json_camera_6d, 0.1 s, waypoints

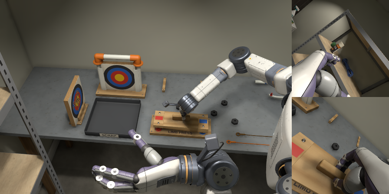R 195 99 1577, 5 73 68, 11 -68 72, 16, tips 15 31 124, 24 62 125, 7 62 125, -10 43 56, -22 42 51. L -64 119 655, -81 -44 38, 59 -58 56, 96, tips 15 12 123, 21 -106 124, 4 -106 125, -13 -107 122, -28 -104 102. Base. Camera 2091, -4 -72 -70
{"right": {"position": [0.195, 0.099, 1.577], "rotation": [-0.993, -0.034, 0.114, 0.106, -0.685, 0.721], "gripper": 0.016, "thumb": [0.015, 0.031, 0.124], "index": [0.024, 0.062, 0.125], "middle": [0.007, 0.062, 0.125], "ring": [-0.010, 0.043, 0.056], "little": [-0.022, 0.042, 0.051]}, "left": {"position": [-0.064, 0.119, 0.655], "rotation": [0.025, -0.680, -0.733, 0.585, -0.585, 0.562], "gripper": 0.096, "thumb": [0.015, 0.012, 0.123], "index": [0.021, -0.106, 0.124], "middle": [0.004, -0.106, 0.125], "ring": [-0.013, -0.107, 0.122], "little": [-0.028, -0.104, 0.102]}, "base": [0.000, 0.000, 0.000]}

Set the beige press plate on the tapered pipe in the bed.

{"right": {"position": [0.196, 0.104, 1.581], "rotation": [-0.993, -0.034, 0.113, 0.105, -0.685, 0.721], "gripper": 0.002, "thumb": [0.018, 0.058, 0.114], "index": [0.022, 0.050, 0.121], "middle": [0.006, 0.048, 0.118], "ring": [-0.011, 0.043, 0.056], "little": [-0.021, 0.042, 0.051]}, "left": {"position": [-0.063, 0.119, 0.655], "rotation": [0.025, -0.679, -0.734, 0.585, -0.585, 0.562], "gripper": 0.096, "thumb": [0.015, 0.012, 0.123], "index": [0.021, -0.106, 0.124], "middle": [0.004, -0.106, 0.125], "ring": [-0.013, -0.107, 0.122], "little": [-0.028, -0.104, 0.102]}, "base": [0.000, 0.000, 0.000]}
